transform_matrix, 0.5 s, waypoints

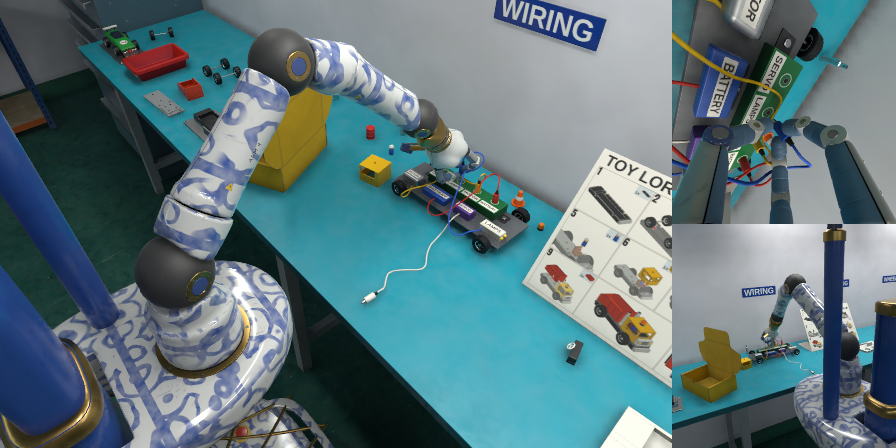R 739 29 99, 63 1 -77, 77 -1 63, 14, tips 0 -23 146, 11 -1 143, -11 -1 143. Base. Camera -21 -530 790, 42 59 -69, 79 -61 -5
matrix: 0.000 0.774 0.634 0.739 1.000 -0.011 0.013 0.029 0.018 0.634 -0.773 0.099; gripper: 0.014; thumb: 0.000 -0.023 0.146; index: 0.011 -0.001 0.143; middle: -0.011 -0.001 0.143
base: 0.000 0.000 0.000

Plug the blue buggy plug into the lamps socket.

matrix: 0.000 0.773 0.635 0.742 1.000 -0.012 0.014 0.027 0.018 0.635 -0.773 0.081; gripper: 0.000; thumb: 0.000 -0.022 0.146; index: -0.007 -0.002 0.134; middle: 0.007 -0.003 0.133
